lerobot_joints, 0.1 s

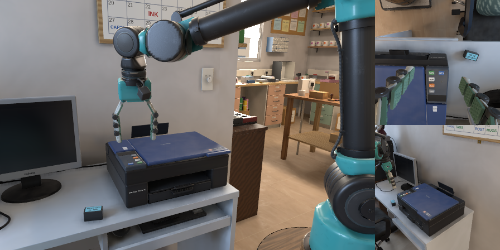R joints -42 9 108 -6 87 58, 644 317 251, 11 -5 -99, 26 97 -2, 82. Camera -56 562 477, 83 -49 -26, -50 -86 2
{"j1.pos": -42.4, "j2.pos": 9.3, "j3.pos": 108.4, "j4.pos": -6.4, "j5.pos": 87.0, "j6.pos": 57.7, "grip.pos": 70}

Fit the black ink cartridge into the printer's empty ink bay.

{"j1.pos": -44.9, "j2.pos": 14.8, "j3.pos": 110.3, "j4.pos": -6.6, "j5.pos": 86.3, "j6.pos": 61.2, "grip.pos": 70}
